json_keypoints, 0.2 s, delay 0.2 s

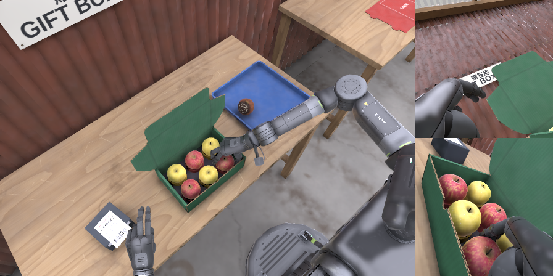R 521 71 853, 4 15 -99, 69 71 14, 70, tips 15 7 125, 26 92 128, 6 92 126, -10 41 57, -22 40 52. L 480 439 970, 78 -51 -37, -31 21 -93, 92, tips 15 7 124, 24 -99 125, 6 -101 125, -10 -40 67, -21 -39 60. Camera 177 418 1855, 41 -31 -86, -64 -77 -2
{"right": {"points": [515.7, 52.5, 971.1, 489.8, 38.8, 846.3, 551.7, 103.0, 859.0], "thumb": [15.5, 6.5, 124.6], "index": [25.8, 91.6, 128.1], "middle": [6.1, 91.6, 125.6], "ring": [-9.9, 40.7, 57.5], "little": [-21.7, 40.1, 51.8]}, "left": {"points": [387.3, 500.3, 1015.2, 463.0, 451.0, 918.4, 497.8, 427.7, 1022.3], "thumb": [15.1, 6.9, 124.3], "index": [23.8, -99.1, 125.4], "middle": [5.9, -101.0, 125.3], "ring": [-9.9, -40.0, 66.5], "little": [-21.2, -38.9, 59.9]}}

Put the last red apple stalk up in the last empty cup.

{"right": {"points": [515.9, 51.3, 974.1, 483.5, 31.1, 848.0, 558.3, 108.6, 863.3], "thumb": [15.4, -4.9, 124.6], "index": [24.7, 101.5, 126.0], "middle": [6.1, 98.3, 125.6], "ring": [-9.9, 40.7, 59.5], "little": [-21.7, 39.1, 54.8]}, "left": {"points": [387.2, 500.3, 1015.2, 463.4, 450.8, 919.4, 497.4, 427.9, 1021.4], "thumb": [15.1, 5.6, 124.0], "index": [23.8, -100.1, 125.4], "middle": [5.9, -99.4, 125.3], "ring": [-10.0, -40.0, 66.3], "little": [-21.5, -39.4, 60.0]}}
